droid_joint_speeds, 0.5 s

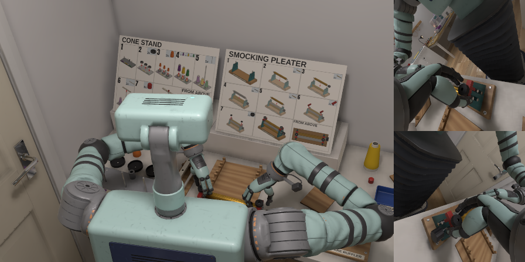R joints 42 57 -38 116 122 -90 -23, 373 -149 911, 0 0 -100, -25 97 0, 38, tips 12 14 105, 20 65 105, 6 65 105. L joints 71 38 -63 90 138 -97 -46, 411 38 912, -1 0 -100, 72 69 0, 39, tips 13 -14 104, 20 -65 105, 5 -65 105. Torso joints 254. Base. Camera -598 -271 1998, 75 23 -63, 22 -97 -9

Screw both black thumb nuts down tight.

[0.36, -0.17, -0.30, -0.34, 0.62, -0.68, -0.65, 0.52, 0.000, 0.000, 0.000, 0.000, 0.000, 0.000, 0.000, 0.000, 0.000, -0.16, 0.29, 0.03, 0.50, -0.77, 0.80, 0.92, 0.52, 0.000, 0.000, 0.000, 0.000, 0.000, 0.000, 0.000, 0.000, 0.000, 0.000, 0.000, 0.000, 0.000]
